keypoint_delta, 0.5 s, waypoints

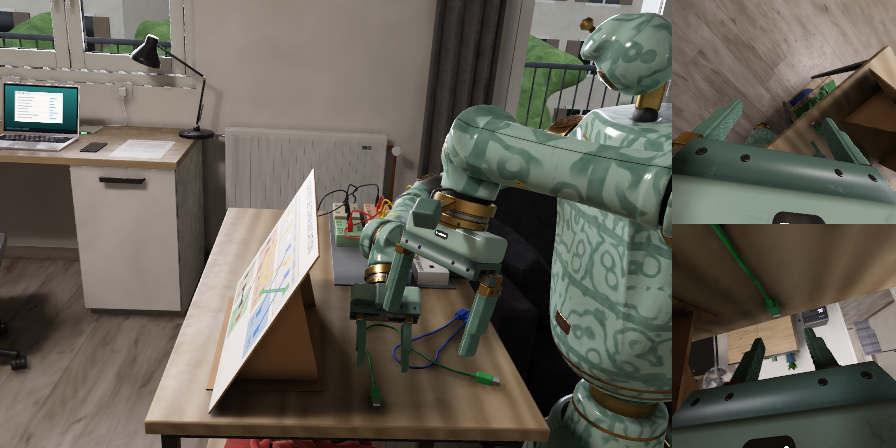R 102 519 766, -3 64 -77, 100 -1 -5, 56. L 128 345 596, -19 97 -16, -62 1 79, 110. Base. Camera 582, 2 36 93, 100 -6 0

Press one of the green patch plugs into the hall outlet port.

R492516498537499497473499503 L500500500 B500500500
